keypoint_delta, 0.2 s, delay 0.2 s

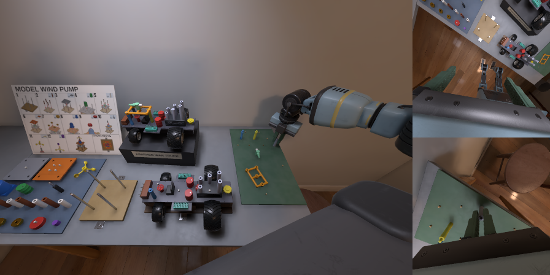R 329 491 474, 0 100 0, 71 0 -70, 11. L -298 72 80, 0 100 0, 94 0 34, 110. Base. Head -20 45. Camera 536, 0 71 71, 100 0 0

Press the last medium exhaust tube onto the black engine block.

R486470487508500493493500508 L500500500 B500500500
